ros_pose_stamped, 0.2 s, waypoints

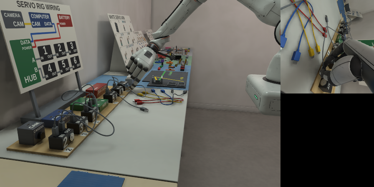R 704 -203 45, 54 1 -84, -2 100 0, 0, tips 30 59 175, 31 90 180, 8 53 98, -14 52 85, -30 52 79. Base. Camera 393 976 344, 22 -94 -28, -97 -23 1
pose: {position: {x: 0.7039, y: -0.2028, z: 0.0451}, orientation: {x: -0.008, y: 0.959, z: 0.003, w: 0.283}}
gripper: {position: 0.0000}
thumb: {thumb_x: 0.0304, thumb_y: 0.0588, thumb_z: 0.1747}
index: {index_x: 0.0308, index_y: 0.0900, index_z: 0.1796}
middle: {middle_x: 0.0079, middle_y: 0.0525, middle_z: 0.0977}
ring: {ring_x: -0.0139, ring_y: 0.0522, ring_z: 0.0851}
little: {little_x: -0.0300, little_y: 0.0522, little_z: 0.0794}
base: {forward: 0.0000, left: 0.0000, turn_left: 0.000}

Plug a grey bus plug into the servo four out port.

pose: {position: {x: 0.7105, y: -0.2036, z: 0.0482}, orientation: {x: -0.008, y: 0.957, z: 0.002, w: 0.289}}
thumb: {thumb_x: 0.0322, thumb_y: 0.0728, thumb_z: 0.1693}
index: {index_x: 0.0296, index_y: 0.0759, index_z: 0.1755}
ring: {ring_x: -0.0140, ring_y: 0.0515, ring_z: 0.0857}
little: {little_x: -0.0291, little_y: 0.0523, little_z: 0.0794}
base: {forward: 0.0001, left: 0.0000, turn_left: 0.000}
